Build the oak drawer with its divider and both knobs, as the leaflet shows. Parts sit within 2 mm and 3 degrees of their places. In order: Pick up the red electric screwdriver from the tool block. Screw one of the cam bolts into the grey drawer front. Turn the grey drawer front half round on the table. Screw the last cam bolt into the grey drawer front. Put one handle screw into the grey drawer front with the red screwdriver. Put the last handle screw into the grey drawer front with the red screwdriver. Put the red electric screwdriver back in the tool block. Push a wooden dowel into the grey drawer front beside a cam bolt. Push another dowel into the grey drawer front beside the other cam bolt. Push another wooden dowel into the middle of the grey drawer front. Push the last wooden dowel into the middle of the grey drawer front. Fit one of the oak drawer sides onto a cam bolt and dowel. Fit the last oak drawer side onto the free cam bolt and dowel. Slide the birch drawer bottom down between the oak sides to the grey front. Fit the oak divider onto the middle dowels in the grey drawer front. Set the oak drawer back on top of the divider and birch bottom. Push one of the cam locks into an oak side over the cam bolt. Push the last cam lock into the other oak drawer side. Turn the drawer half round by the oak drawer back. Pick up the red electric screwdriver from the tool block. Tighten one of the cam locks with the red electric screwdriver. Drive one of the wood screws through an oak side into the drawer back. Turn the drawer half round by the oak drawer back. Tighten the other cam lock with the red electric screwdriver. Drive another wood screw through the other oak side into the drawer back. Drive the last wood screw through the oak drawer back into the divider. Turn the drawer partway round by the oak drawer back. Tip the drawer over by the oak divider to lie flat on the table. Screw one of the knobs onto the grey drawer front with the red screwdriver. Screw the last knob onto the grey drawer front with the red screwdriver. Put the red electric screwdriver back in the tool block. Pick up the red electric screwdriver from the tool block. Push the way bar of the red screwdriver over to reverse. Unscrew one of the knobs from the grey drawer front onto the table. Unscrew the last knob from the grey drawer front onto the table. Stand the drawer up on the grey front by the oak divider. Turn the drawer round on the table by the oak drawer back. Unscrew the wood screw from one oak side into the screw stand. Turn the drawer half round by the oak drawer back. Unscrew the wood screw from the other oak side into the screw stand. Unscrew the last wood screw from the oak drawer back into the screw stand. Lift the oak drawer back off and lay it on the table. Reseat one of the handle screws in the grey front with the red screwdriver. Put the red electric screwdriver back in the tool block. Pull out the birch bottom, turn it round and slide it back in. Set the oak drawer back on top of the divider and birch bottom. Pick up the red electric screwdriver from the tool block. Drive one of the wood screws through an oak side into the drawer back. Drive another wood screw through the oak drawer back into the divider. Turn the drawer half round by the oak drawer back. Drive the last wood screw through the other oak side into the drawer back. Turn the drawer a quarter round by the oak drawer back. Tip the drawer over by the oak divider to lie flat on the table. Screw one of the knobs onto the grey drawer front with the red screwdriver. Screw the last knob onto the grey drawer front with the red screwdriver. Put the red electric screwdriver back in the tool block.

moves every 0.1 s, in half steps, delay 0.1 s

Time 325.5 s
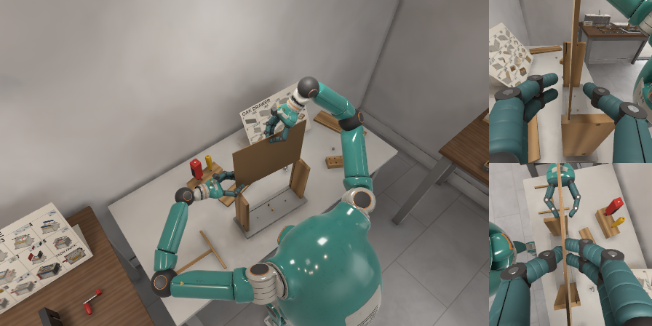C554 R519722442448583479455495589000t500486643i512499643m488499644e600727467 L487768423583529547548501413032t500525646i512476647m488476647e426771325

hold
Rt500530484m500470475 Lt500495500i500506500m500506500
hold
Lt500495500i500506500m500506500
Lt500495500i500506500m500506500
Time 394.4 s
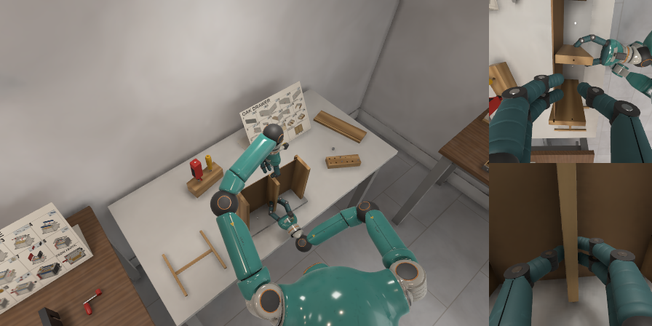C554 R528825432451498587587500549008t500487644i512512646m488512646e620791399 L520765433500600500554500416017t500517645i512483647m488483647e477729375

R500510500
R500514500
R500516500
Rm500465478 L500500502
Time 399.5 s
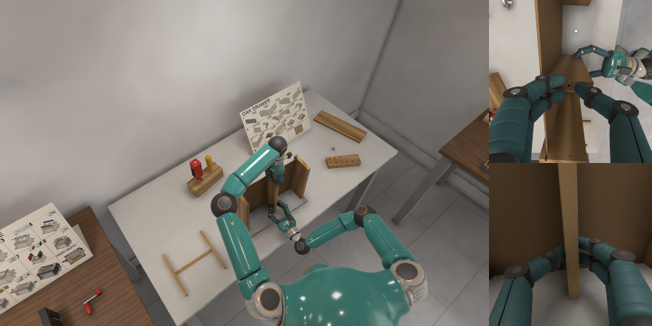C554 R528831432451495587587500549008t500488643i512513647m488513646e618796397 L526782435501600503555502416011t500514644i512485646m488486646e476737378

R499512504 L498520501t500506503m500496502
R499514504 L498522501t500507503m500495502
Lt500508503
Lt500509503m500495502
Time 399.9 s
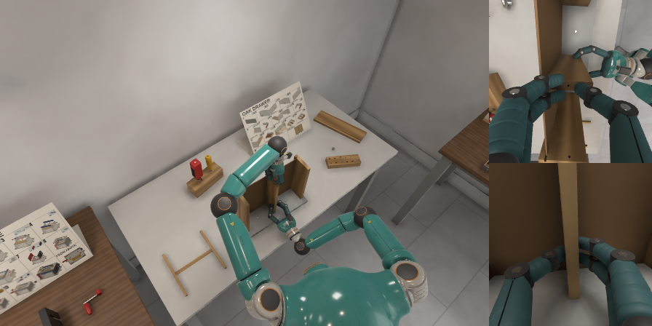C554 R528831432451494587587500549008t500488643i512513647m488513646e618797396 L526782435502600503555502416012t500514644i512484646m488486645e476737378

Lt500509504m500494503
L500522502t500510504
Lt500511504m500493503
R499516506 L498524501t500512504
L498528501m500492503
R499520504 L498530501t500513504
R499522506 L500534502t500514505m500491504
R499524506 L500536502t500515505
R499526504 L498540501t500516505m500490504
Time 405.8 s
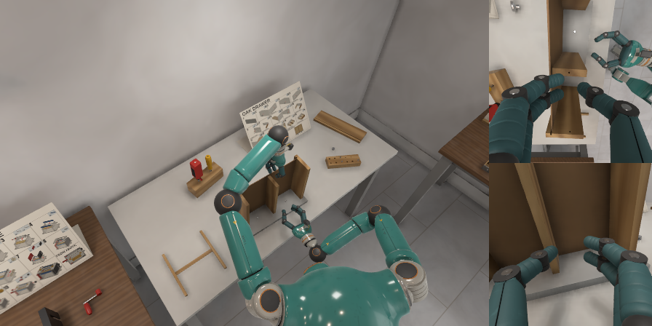C554 R548827424459507591591515539033t500475645i512525647m488525647e635795397 L526768435501600502555501416017t500518646i512484646m488484647e480731377

R592438546458524523500
R595438541456524522500
R597434535456526522500
R600434528454528522500
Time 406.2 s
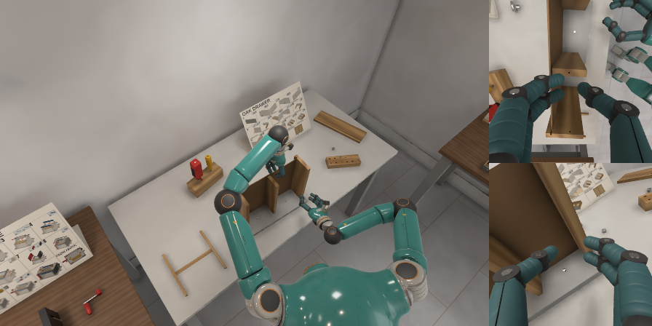C554 R568814433473530591591539514033t500475645i512525647m488525647e655780396 L526768435501600502555501416017t500518646i512484646m488484647e480731378

R599438517451526524500
R601434505451526524500
R600436495451528524500
R596438484452528522500
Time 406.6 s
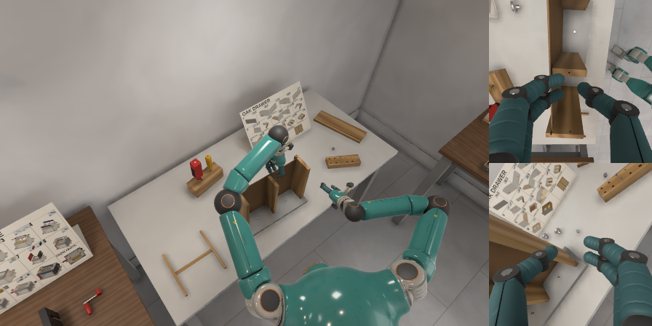C554 R590800437482556581582554481033t500475645i512525647m488525647e675761387 L526768435501600502555501416017t500518646i512484646m488484647e480731378

R594440475454526522500
R594440467454524522500
R592440458454524522500
R590438449453526524500
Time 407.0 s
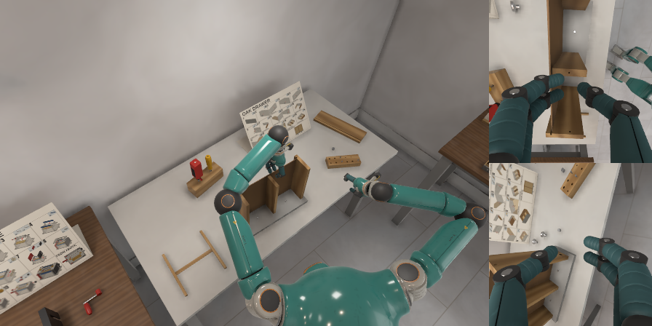C554 R610786431484578561565555447034t500475645i512525647m488525647e689746369 L526768435501600502555501416017t500518646i512484646m488484647e480731378

R587442444454526522500
R583446445456522521500
R573454449461520518500
R555466459470516514500
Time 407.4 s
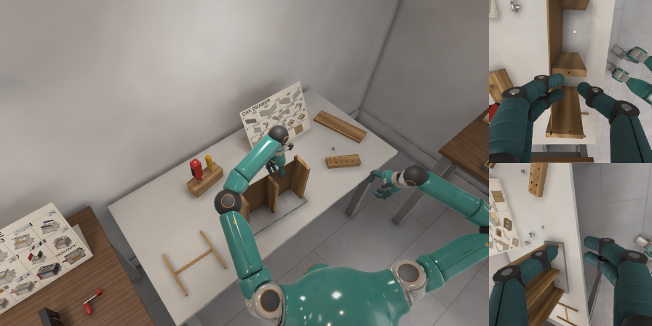C554 R629773419478590537544543421034t500475645i512525647m488525647e697738351 L526768435501600502555501416017t500518646i512484646m488484647e480731378

R535478473481510510500
R515490487491504504500
R505498497
hold
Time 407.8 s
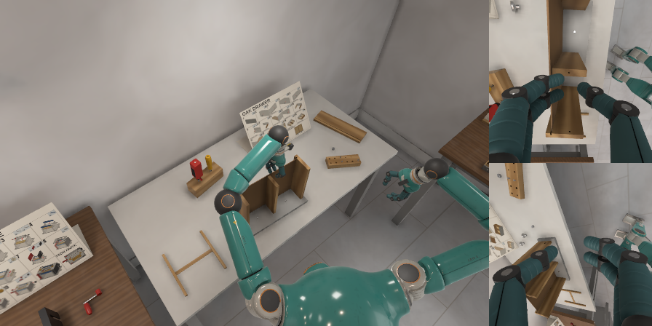C554 R637768413473593526534534412034t500475645i512525647m488525647e699737344 L526768435501600502555501416017t500518646i512484646m488484647e480731378

hold
hold
hold
L500498500
L500494500
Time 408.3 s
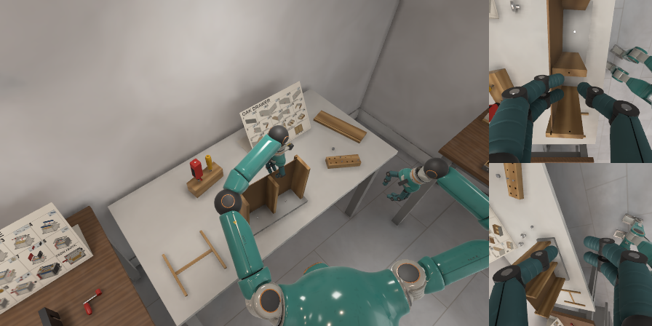C554 R637768413473593525534534412034t500475645i512525647m488525647e699737344 L526768435501600502555501416017t500518646i512484646m488484647e480731378

R500498500
hold
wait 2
B501499500
B504497500
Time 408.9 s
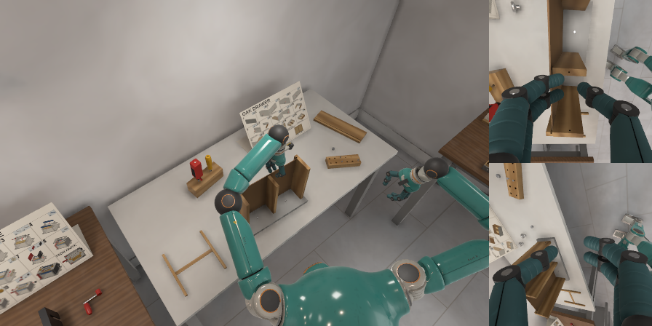C554 R637768413474593525534534412034t500475645i512525647m488525647e699737344 L526768435501600502555501416017t500518646i512484646m488484647e480730377

R501502502 B509494500
B514490500
B519486500
B523483500
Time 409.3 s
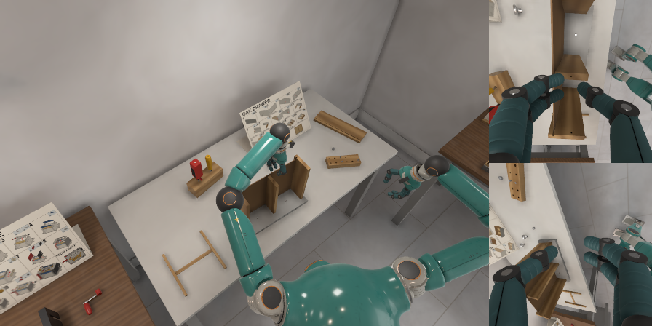C554 R638767415474593526534534412034t500475645i512525647m488525647e701737348 L527767437501600502555501416017t500518646i512484646m488484647e482730381

B527480500
B530478500
B534475500
B538472500
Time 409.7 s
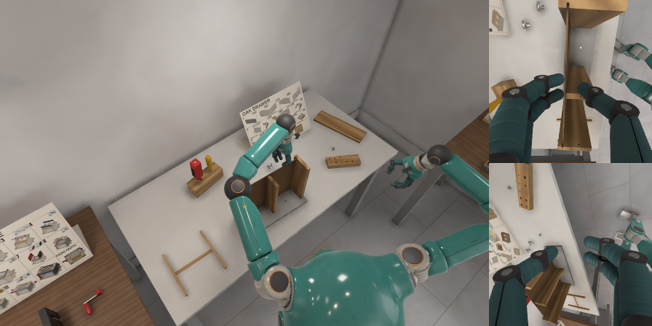C554 R645768427474593525534534412034t500475645i512525647m488525647e707737360 L533768449501600502555501416017t500518646i512484646m488484647e489731393

B542470500
B544468500
B546466500
B548465500
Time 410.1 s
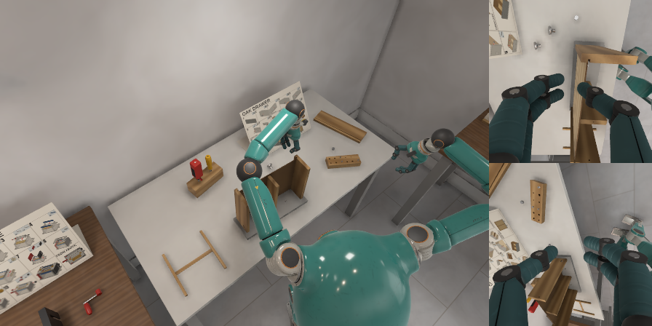C554 R655768445474593525534534412034t500475645i512525647m488525647e718737379 L544768467501600502555501416017t500518646i512484646m488484647e499731412

B551463500
B552462500
B553461500
B554461500
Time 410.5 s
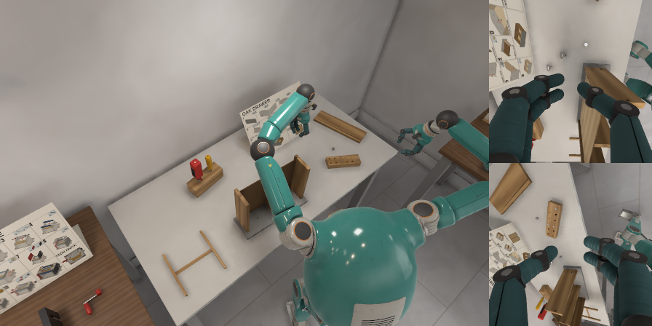C554 R668768468474593525534534412034t500475645i512525647m488525647e731737403 L556768490501600502555501416017t500518646i512484646m488484647e512731436

B555460500
B555460500
B554461500
B553462500
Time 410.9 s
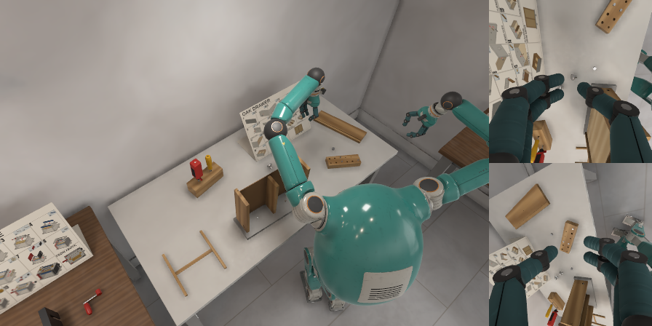C554 R682768493474593525534534412034t500475645i512525647m488525647e745737428 L570768516501600502555501416017t500518646i512484646m488484647e527730461

B552462500
B550463500
B548465500
L500500500 B546467500
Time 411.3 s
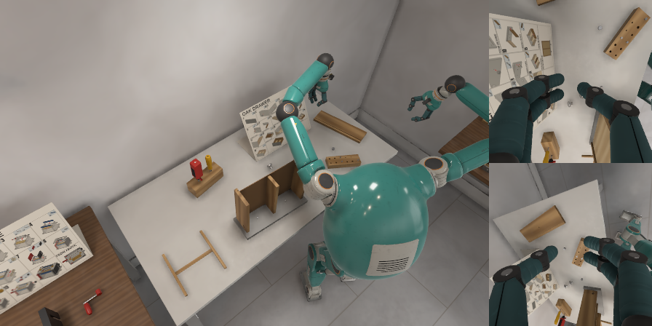C554 R695768518474593525534534412034t500475645i512525647m488525647e758737453 L584768540501600502555501416017t500518646i512484646m488484647e540730486

B543468500
B541470500
B537473500
B533476500
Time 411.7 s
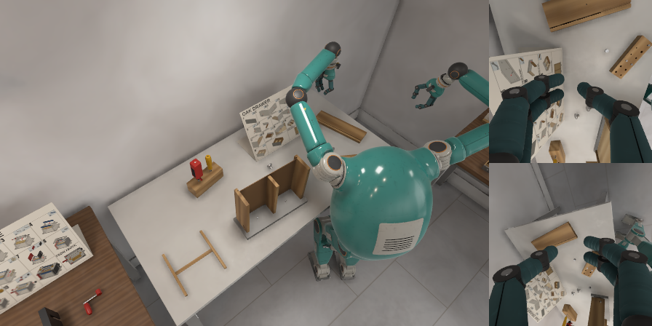C554 R707768540474593525534534412034t500475645i512525647m488525647e770737473 L595768562501600502555501416017t500518646i512484646m488484647e551731506

B530478500
B526481500
B521484500
B517488500
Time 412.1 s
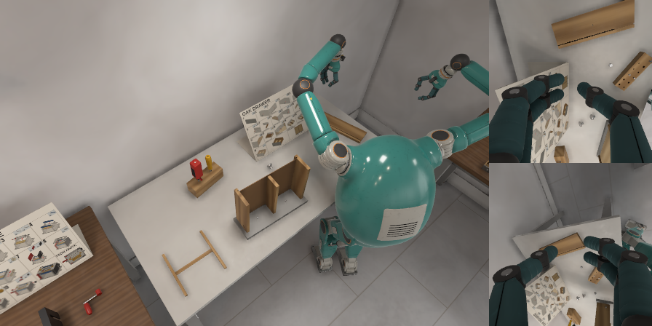C554 R716768556473593525534534412034t500475645i512525647m488525647e778737488 L605768579501600502555501416017t500518646i512484646m488484647e559731521

B513491500
B509494500
hold
hold
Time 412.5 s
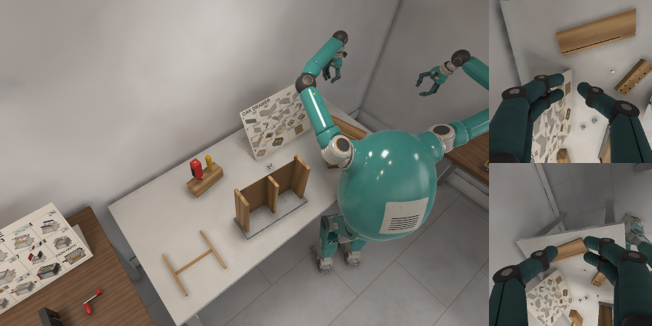C554 R720768563473593525534534412034t500475645i512525647m488525647e781737494 L608768585501600502555501416017t500518646i512484646m488484647e563731527

hold
hold
hold
hold
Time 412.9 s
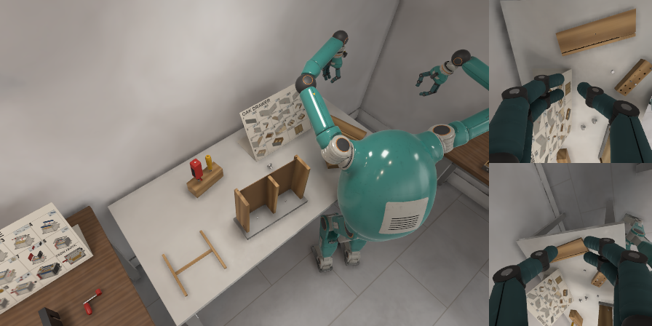C554 R720768562474593525534534412034t500475645i512525647m488525647e781737494 L608768585501600502555501416017t500518646i512484646m488484647e563730527

hold
hold
L505514497500508500500t500506500i500493501m500493500
L513534497500520500500t500515500i500485501m500485500
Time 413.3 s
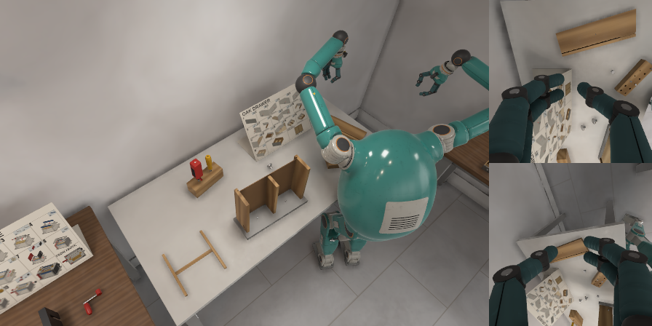C554 R720768563474593525534534412034t500475645i512525647m488525647e781737494 L608768585501600502555501416017t500518646i512484646m488484647e563731527

L524562495500534500500t500522500i500478500m500478500
L533586491500548500500t500526500i500474500m500474500
L537600490500558502500t500527499i500472499m500472499
L540604489500560502500t500526499i500473499m500473499e505548515
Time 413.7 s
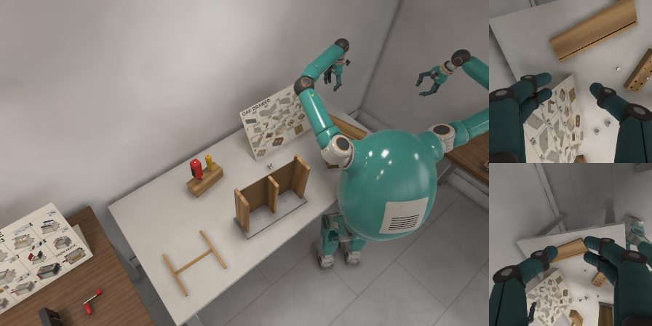C554 R720768563474593525534534412034t500475645i512525647m488525647e781737494 L613780584501600502533501406058t500539646i512463647m488463647e561737529

L542608489498560500500t500518499i500481499m500481499e510550517
L542612487498564500500e514554518
L540608489500562500500
L540604489500560500500
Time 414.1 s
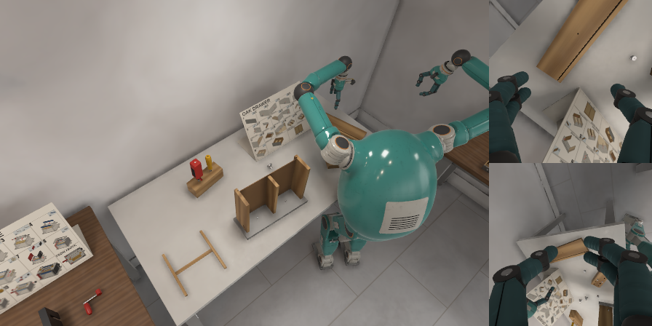C554 R720768563474593525534534412034t500475645i512525647m488525647e781737494 L622804581501600500488500401109t500564645i512437647m488437647e564748533

L537600490500558502500
L535592492500554502500
L526568494500538500500
L515542495500522500500
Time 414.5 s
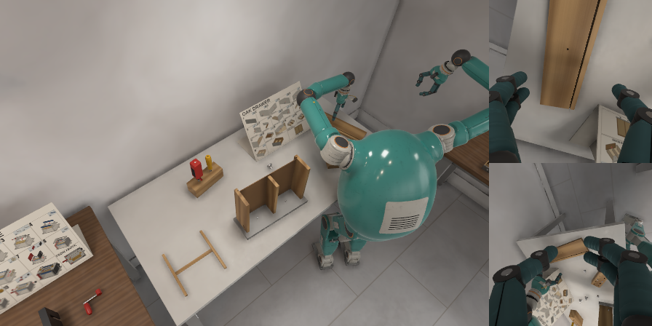C554 R720768563474593525534534412034t500475645i512525647m488525647e781737494 L630825579500600500447500415111t500565645i512436646m488436646e569760536

L507518497500512500500
hold
L500500500
hold
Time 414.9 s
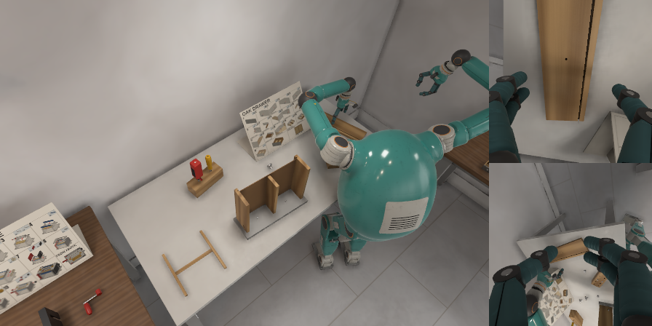C554 R720768563474593525534534412034t500475645i512525647m488525647e781737494 L632831578499600500438499422111t500565645i512436646m488436646e571764536

L500502500t500499500i500501500m500501500
L502514500
L503530503500500498500e504510501
L503548503
L505558503
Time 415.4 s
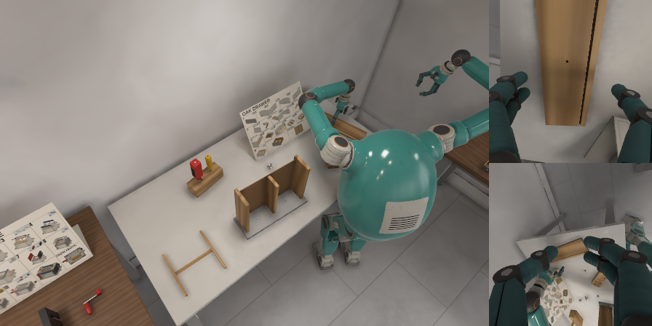C554 R720768563474593525534534412034t500475645i512525647m488525647e781737494 L632835579500600500438500422110t500564645i512437646m488437646e571765536

L503558503
L501546502
L502530500
L500518500
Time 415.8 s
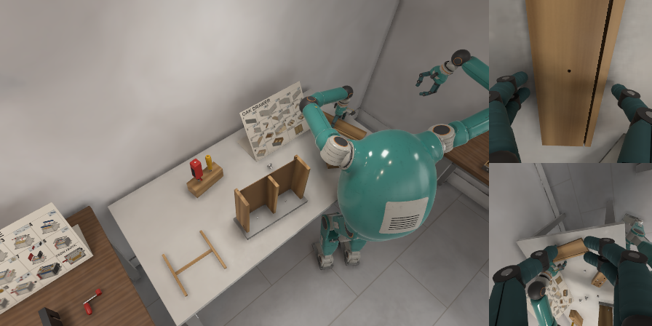C554 R720768563474593525534534412034t500475645i512525647m488525647e781737494 L633846579500600500438500422110t500564645i512437646m488437646e573772536

L500508500
hold
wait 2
Lt500492500i500509500m500509500
Lt500488500i500512500m500512500
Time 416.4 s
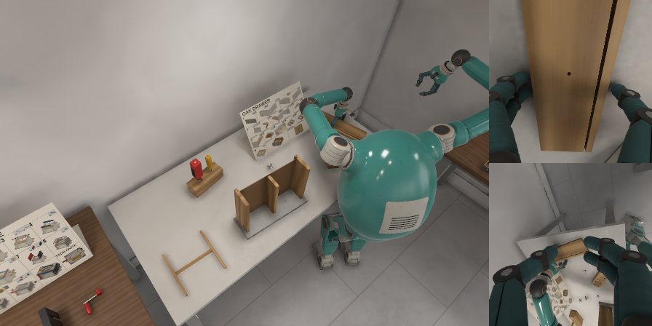C554 R720768563474593525534534412034t500475645i512525647m488525647e781737494 L633848579500600500438500422110t500564645i512437646m488437647e574773536

Li500512500m500512500
Lt500493500i500505500m500505500
Lt500499502i500506501m500506501
Lt500482501i500518500m500518500
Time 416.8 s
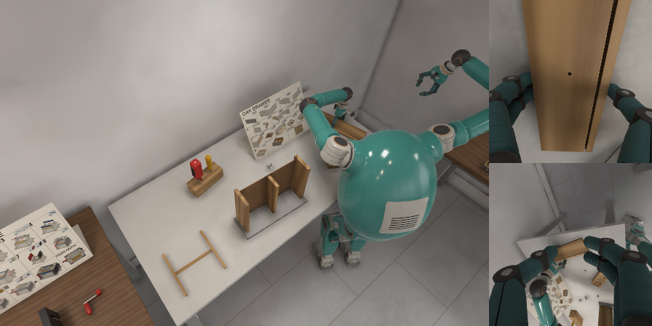C554 R720768563474593525534534412034t500475645i512525647m488525647e781737494 L633848579500600500438500422092t500555645i512446646m488446646e574773536

Lt500465497i500530498m500530498
Lt500459494i500532497m500532497
Lt500457492i500536495m500536495
Lt500456492
hold
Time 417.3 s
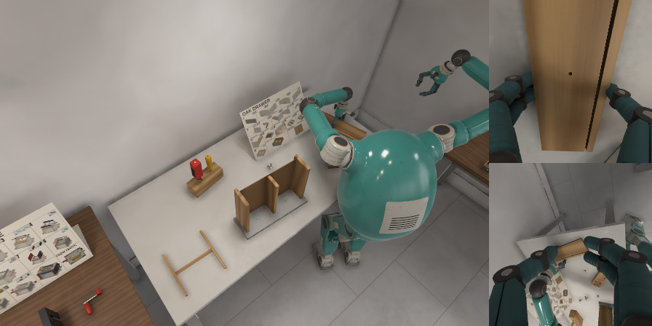C554 R720768563474593525534534412034t500475645i512525647m488525647e781737494 L633848579500600500438500422088t500554646i512449647m488449647e574773536

Li500537495
hold
R495500503496502501500t500491501i500508500m500509500 L500496500
R486498505486504505500t500482501i500517500m500517500 L500486500
R473494512475506511500t500476500i500524500m500524500 L500466500502502499500
R459492517459512515500t500473500i500527500m500527500 L500444502503502497500
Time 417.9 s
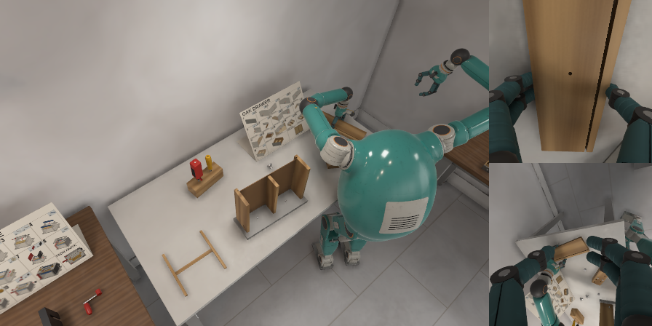C554 R719768563472594521533530410048t500467646i512532647m488532647e780738497 L633847579500600500438500422088t500554646i512449647m488449646e573773536

R447490523448514519500t500475499i500526499m500525499 L499424504506504491500e474456496
R441490525444516522500i500517499m500517499 L497408505510508484500e457450490
R441492523442516521500 L494392507516512475500e437452481
R442494521444516522500t500497500m500503500 L492384506522516468500e424462472
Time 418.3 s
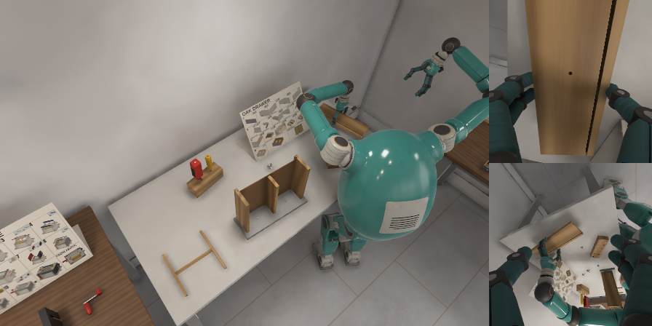C554 R708765567460591492521501402108t500437646i512562647m488562647e772742517 L633832580507600505435508424088t500554646i512449647m488449646e567764535

R442492521444516522500 L494374509525520465500e422466465
R444492522444516522500 L494376509525520465500e431472463
R443494524444516522500 L493382511525520465500e437480463
R441492523444518522500 L493380511525518463500e443484462
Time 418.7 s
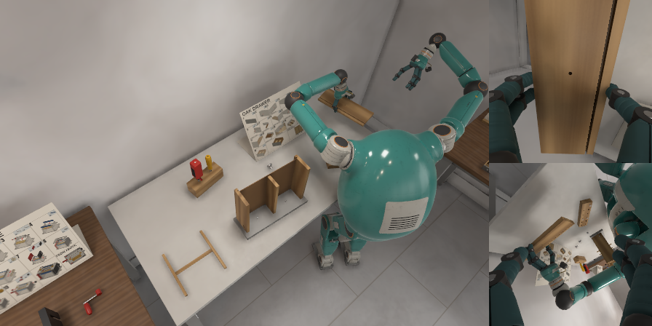C554 R695763571443573461514462409114t500434646i512565646m488565647e760747532 L632806582532593519431537437088t500554646i512449647m488449646e551757528

R442496521444518522500 L494386509523518464500e452492466
R442494519443518524500 L493384511525518465500
R442496519441516523500e462568530 L493388511525518465500
R440494519441516523500e463584524 L493380511525520465500
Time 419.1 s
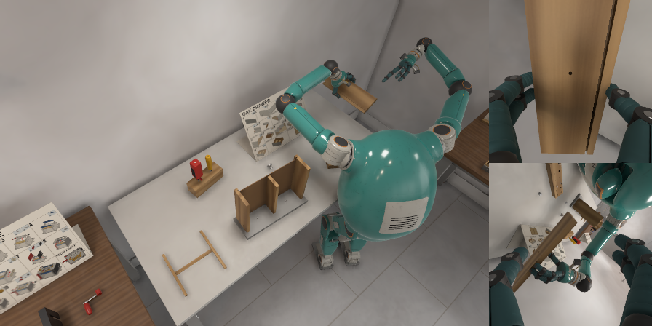C554 R682761576428541445512429431114t500434646i512565646m488565647e751755541 L631781584558576529438565456088t500554646i512449647m488449646e541755521

R440496519444516522500e468590515 L493384511525518465500
R443494517446516522500e474590506 L495386513525518465500
R443494517444518522500e476594498 L496412509519514472500
R441492517443518524500e476600490 L499438506513510480500
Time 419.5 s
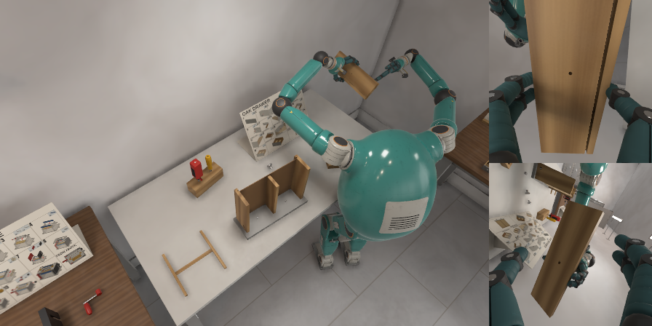C554 R669759580417504444520409464114t500434646i512565646m488565647e743773545 L630755587580552531453585478088t500554646i512449647m488449646e537756519

R443492515444516522500e471602483 L500466502507506489500
R443496513446516520500e466602478
R452492511455514518500e467588476 L500496500
R470494507468510513500e472562479
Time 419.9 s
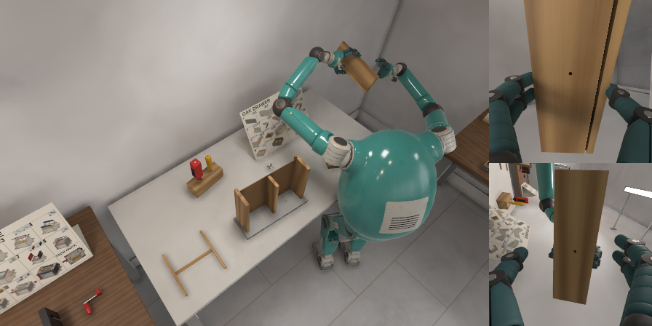C554 R657756584414469460533406501114t500434646i512565646m488565647e737794542 L630746588586542530460591486088t500554646i512449647m488449646e538757519

R483498504482506508500e480538487
hold
hold
R500500500500500500500
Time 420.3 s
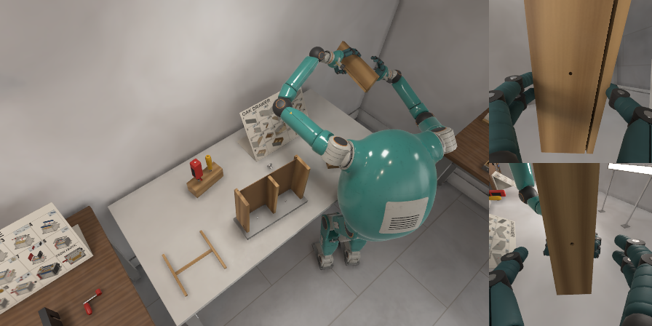C554 R652755585415458470540409514114t500434646i512565646m488565647e733803539 L630746588586542530460591486088t500554646i512449647m488449646e538757519

hold
R494498499t500505500i500498500m500498500
R484494496t500511501i500493501m500493501
R469488493502498500500t500505501i500498501m500498501e470508505
R455480490t500509501i500493501m500494501e449514507
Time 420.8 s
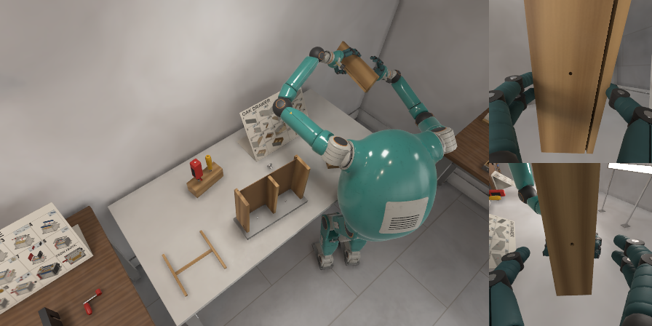C554 R651755585415458470540409514107t500438646i512562647m488563647e732803539 L630746588586542530460591486088t500554646i512449647m488449646e538757519

R449476488t500496499i500501499m500501499e445514506
R452476485t500495499m500501499e452510503
R462482487500500500500e465508502
R476486490i500502500
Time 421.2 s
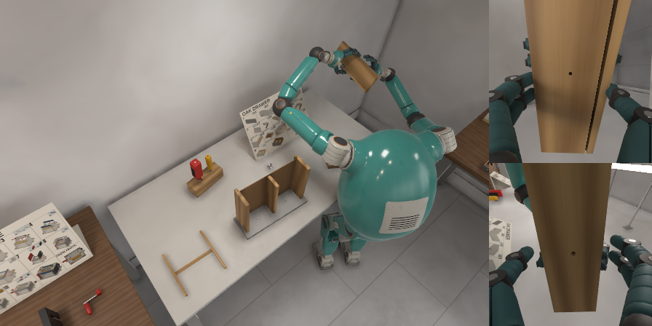C554 R641750583415458468540409514103t500440646i512560647m488561647e721806540 L630746588586542530460591486088t500554646i512449647m488449646e538757519

R485492494
hold
hold
hold
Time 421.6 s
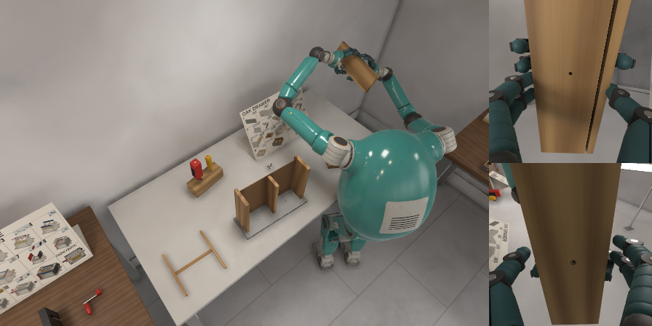C554 R637748581415458468540409514107t500437646i512562647m488562647e718806540 L630746588586542530460591486088t500554646i512449647m488449646e538757519

Rt500510500i500492500m500491500
Rt500513500i500488500m500488500
Ri500488500m500488500
Rt500502500i500488500m500488500
Rt500503501i500493501m500493501
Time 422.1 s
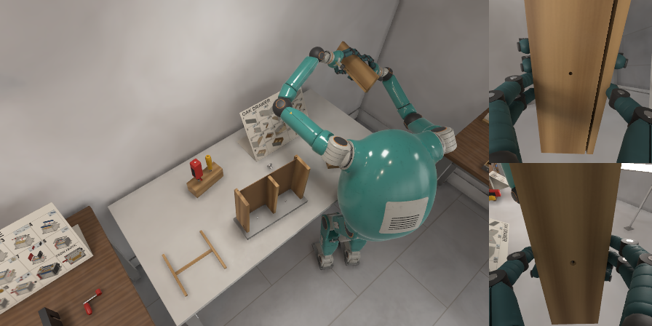C554 R637748581415458468540409514092t500445646i512554646m488554646e718806540 L630746588585542530460591486088t500554646i512449647m488449646e538757519

Rt500525500i500479500m500479500
Rt500546493i500467497m500467497
Rt500551489i500462495m500462495
Rt500552487i500458493m500458493
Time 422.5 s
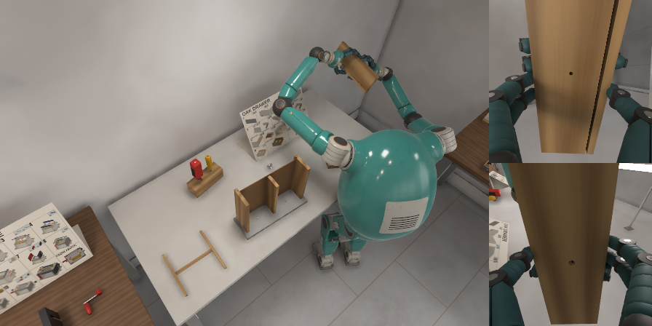C554 R637748581415458468540409514089t500446646i512551647m488551647e719806540 L630746588585542530460591486088t500555646i512450647m488449646e538757519

Rt500552486i500457492m500457492
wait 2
L500500498t500477499i500518499m500518499
Lt500501500i500500501m500500501
Lt500501500i500498500m500499500
Lt500502500i500497500m500497500
Lt500502500i500496500m500496500
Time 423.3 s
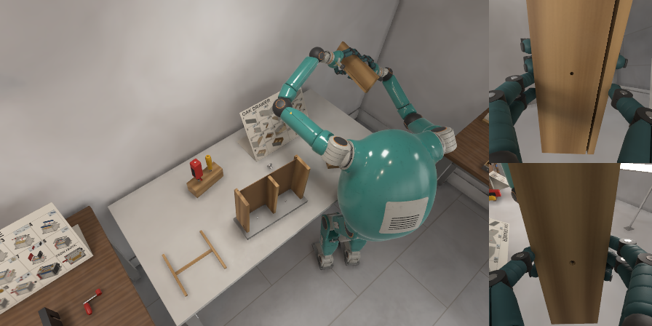C554 R637748581415458468540409514088t500447645i512551647m488551646e718806540 L630746588586542530460591486091t500557645i512449647m488449647e538757519

L500500500t500506500i500491500m500492500
Lt500509500i500485499m500490500
Lt500505500i500486499
Lt500501500i500496499
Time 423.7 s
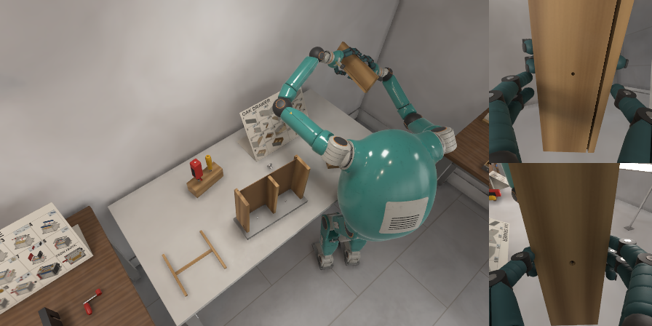C554 R637749581415458469540409514088t500446645i512551647m488551646e718806540 L630746588586542530460591486102t500562645i512443647m488443647e538757519

Lt500498500
Li500503500
hold
Li500501500
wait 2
L489494495
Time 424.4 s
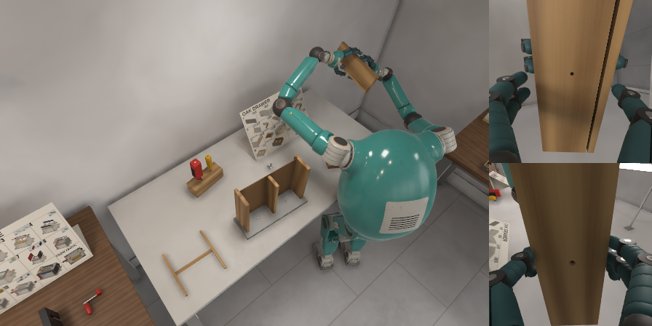C554 R637748581415458468540409514088t500446645i512551647m488551646e719806540 L630746588586542530460591486110t500564645i512437646m488437647e538757519

L476488490
L456478486
L444472483
L450476484
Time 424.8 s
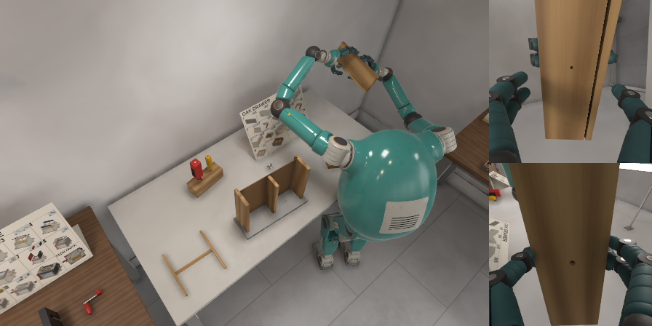C554 R637748581415458468540409514088t500446645i512551647m488551646e719806540 L625744586586542530460591486110t500564645i512437646m488437647e536757517

L468484488
L485492494
hold
hold
